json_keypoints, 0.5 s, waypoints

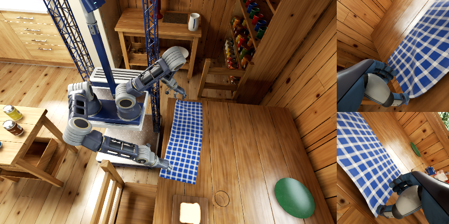R 518 397 79, 0 0 -100, 1 100 0, 44, tips 13 11 104, 18 68 105, 3 68 105, -10 68 102. L -38 464 78, 0 0 -100, 0 -100 0, 44, tips 12 -11 104, 18 -67 105, 3 -68 105, -11 -68 102. Camera 866 434 1116, -59 -3 -81, -9 100 2
{"right": {"points": [517.8, 396.5, 198.7, 517.7, 364.7, 78.7, 518.3, 429.0, 78.8], "thumb": [12.7, 10.8, 104.4], "index": [17.7, 67.9, 105.2], "middle": [3.2, 67.5, 104.9], "ring": [-10.3, 68.2, 102.2]}, "left": {"points": [-37.8, 464.2, 197.8, -38.5, 431.9, 77.9, -38.2, 496.2, 77.8], "thumb": [12.5, -10.7, 104.3], "index": [17.9, -67.5, 105.1], "middle": [3.4, -67.8, 105.4], "ring": [-10.9, -67.6, 101.9]}}

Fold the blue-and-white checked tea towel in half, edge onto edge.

{"right": {"points": [410.5, 412.2, 194.3, 428.4, 385.2, 74.2, 392.5, 439.9, 74.4], "thumb": [12.9, 10.2, 104.2], "index": [17.6, 68.4, 104.5], "middle": [3.3, 67.5, 105.0], "ring": [-10.4, 67.7, 102.1]}, "left": {"points": [78.2, 529.9, 193.1, 96.0, 502.4, 73.2, 60.1, 556.3, 72.9], "thumb": [12.6, -9.9, 105.0], "index": [18.1, -67.7, 105.7], "middle": [3.6, -68.2, 105.1], "ring": [-11.1, -67.6, 102.3]}}
